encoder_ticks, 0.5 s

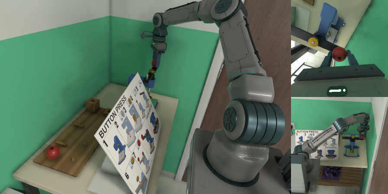R joints 76 50 42 70 -34 71 -65, 426 -508 238, -1 -1 -100, 51 -86 0, 47. Torso joints 594. Base. Camera 256 434 594, 18 -83 -52, -96 -27 11
2915,2622,2527,2848,1662,2858,1311,47,594,0,0,2048

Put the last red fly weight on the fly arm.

2916,2619,2527,2850,1663,2858,1312,60,594,0,0,2048
